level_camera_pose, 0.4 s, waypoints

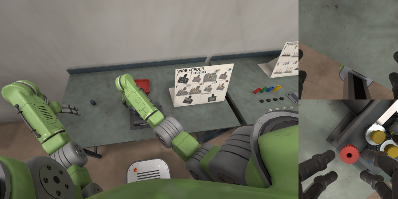R -116 701 376, 1 100 0, 78 0 -62, 36, tips 18 -26 147, 18 26 146, -18 26 146, -18 -25 147. L -471 609 253, 0 100 0, 80 0 61, 126, tips 18 74 147, 18 -74 147, -18 -74 147, -18 74 147. Base. Head -8 58. Camera 830, 0 85 53, 100 0 0
R471675344501600500578500438036t500500500i500500500m500500500r500500500 L382652313500600500580500561126t500500500i500500500m500500500r500500500 B500500500 E500500

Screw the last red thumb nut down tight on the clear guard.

R473675343500600501600500493036m500499500 E499499
